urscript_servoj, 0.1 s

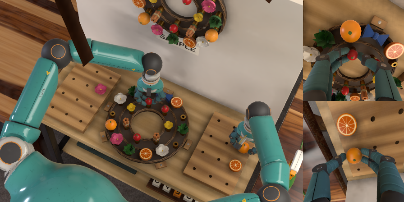R joints 125 85 -100 94 106 -79 -47, 539 -346 874, 0 0 -100, 17 99 0, 33, tips 0 -25 145, 12 25 146, -12 25 146. L joints 136 41 -104 83 -66 74 -6, 547 27 870, 0 2 -100, 35 -94 -1, 16, tips 0 16 144, 12 -17 145, -12 -16 146. Torso joints 367. Base. Camera -285 -397 2428, 46 23 -86, 47 -88 2
servoj([2.1833, 1.4755, -1.7395, 1.6433, 1.8501, -1.3825, -0.8272]) # right
rq_move(188) # right
set_thumb([0.000, -0.025, 0.145]) # right
set_index([0.012, 0.025, 0.146]) # right
set_middle([-0.012, 0.025, 0.146]) # right
servoj([2.3685, 0.7159, -1.8076, 1.4468, -1.1525, 1.2860, -0.1092]) # left
rq_move(224) # left
set_thumb([0.000, 0.016, 0.144]) # left
set_index([0.012, -0.017, 0.145]) # left
set_middle([-0.012, -0.016, 0.146]) # left
set_torso([0.367])
set_base([0.000, 0.000, 0.0000])

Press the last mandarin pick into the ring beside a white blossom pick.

servoj([2.1838, 1.4722, -1.7387, 1.6370, 1.8516, -1.3847, -0.8299]) # right
rq_move(224) # right
set_thumb([0.000, -0.012, 0.141]) # right
set_index([0.012, 0.015, 0.144]) # right
set_middle([-0.012, 0.016, 0.144]) # right
servoj([2.3554, 0.7106, -1.8141, 1.4441, -1.1561, 1.2798, -0.1113]) # left
rq_move(254) # left
set_thumb([0.000, -0.006, 0.133]) # left
set_index([0.012, -0.001, 0.139]) # left
set_middle([-0.012, 0.001, 0.139]) # left
set_base([0.000, 0.000, -0.0001])
